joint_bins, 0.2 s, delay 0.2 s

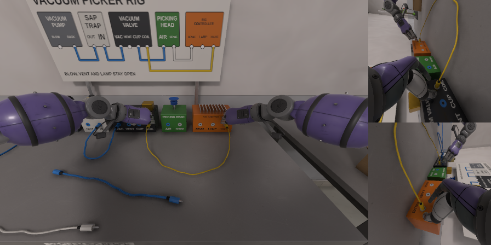R joints 129 50 -101 79 120 -26 -93, 724 -200 72, 77 -4 -64, 5 100 0, 18, tips 14 24 124, 15 70 125, 6 43 73, -10 40 66. L joints 130 47 -102 81 112 -24 -84, 723 170 73, 76 3 -64, -4 100 0, 18, tips 15 -23 125, 16 -70 125, 7 -43 74, -10 -40 66. Torso joints 273. Base. Head 0 31. Camera 216 0 378, 86 0 -52, 0 -100 0

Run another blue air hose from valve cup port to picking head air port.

166 125 80 150 55 146 234 32 128 128 128 128 127 128 128 128 128 128 128 128 154 129 99 149 53 132 227 28 128 128 128 128 129 128 128 128 128 128 128 128 128 128 128 128 128 128
